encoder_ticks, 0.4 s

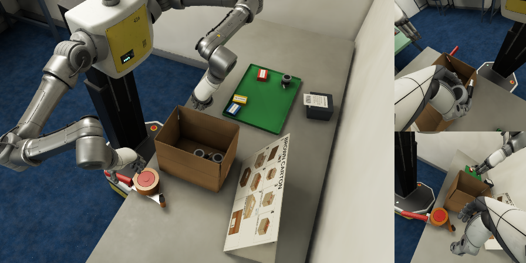R joints 16 72 7 121 106 -98 -41, 462 -424 1083, -2 -17 -98, 11 98 -18, 60, tips 12 13 134, 25 89 135, 6 89 136, -11 89 131. L joints 91 41 -75 113 112 -75 -14, 485 13 1084, -11 42 -90, 29 88 37, 36, tips 15 -26 133, 26 -80 136, 6 -78 135, -11 -73 132. Torso joints 781. Base. Camera 964 -682 1992, -36 48 -80, 81 59 -1
2231,2868,2125,3426,3255,930,1581,60,12,13,134,25,89,135,6,89,136,-11,89,131,3084,2515,1191,3333,3326,1195,1892,36,15,-26,133,26,-80,136,6,-78,135,-11,-73,132,781,0,0,2048

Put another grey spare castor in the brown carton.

2232,2867,2124,3428,3254,931,1583,60,13,13,134,25,89,135,6,90,136,-11,89,132,3116,2343,1186,3222,3300,1201,1911,21,12,-42,129,24,-65,132,7,-71,134,-11,-73,132,782,0,0,2048
